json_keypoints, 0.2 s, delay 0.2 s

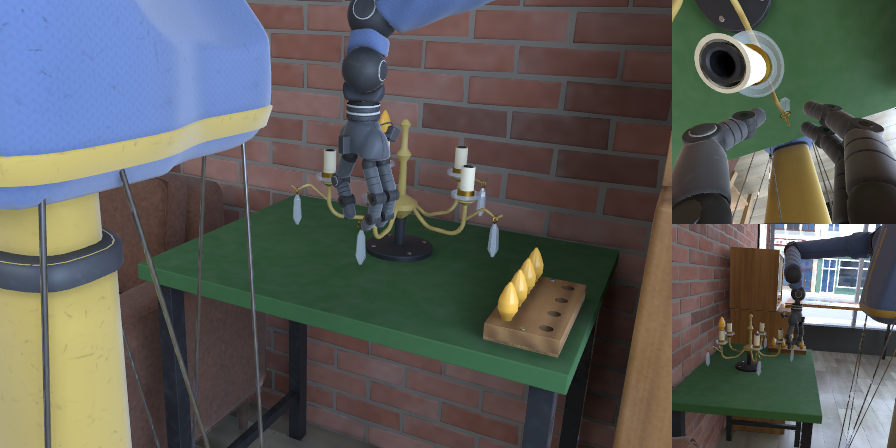R 485 -132 147, 3 0 -100, -35 -94 -1, 48, tips 0 -36 177, 15 35 178, -15 34 178. Base. Camera -544 -728 520, 80 51 -32, 54 -84 2
{"arm": {"points": [480.5, -132.5, 266.6, 496.5, -100.4, 147.1, 472.5, -164.0, 146.2], "thumb": [0.0, -36.0, 176.9], "index": [15.2, 34.7, 178.1], "middle": [-15.2, 34.4, 177.7]}, "base": [0.0, 0.0, 0.000]}

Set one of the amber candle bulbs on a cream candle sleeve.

{"arm": {"points": [480.6, -132.5, 281.2, 496.4, -100.3, 161.6, 472.1, -164.4, 160.8], "thumb": [0.0, -36.1, 176.8], "index": [15.2, 35.7, 178.0], "middle": [-15.2, 34.5, 177.7]}}
